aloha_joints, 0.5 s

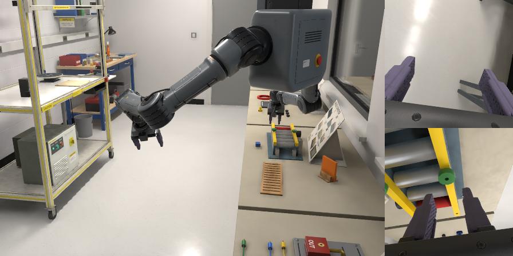R joints 1 22 36 74 -14 -63 39, 399 -688 990, 23 -38 -89, 86 51 0, 40. L joints 37 44 -46 83 -65 -10 -126, 529 214 1070, 19 -50 -85, -80 -58 16, 94. Torso joints 687. Base. Camera -636 1269 1657, 62 -72 -31, -76 -65 0
[0.647, 0.767, -0.796, 1.455, -1.132, -0.178, -2.203, 1.00, 0.011, 0.384, 0.635, 1.298, -0.252, -1.095, 0.675, 0.42, 0.687, 0.000, 0.000, 0.000]

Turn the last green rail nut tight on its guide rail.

[0.647, 0.768, -0.796, 1.456, -1.132, -0.178, -2.203, 1.00, 0.277, 0.440, 0.812, 1.046, -0.450, -1.412, 0.594, 0.42, 0.687, 0.000, 0.000, 0.000]
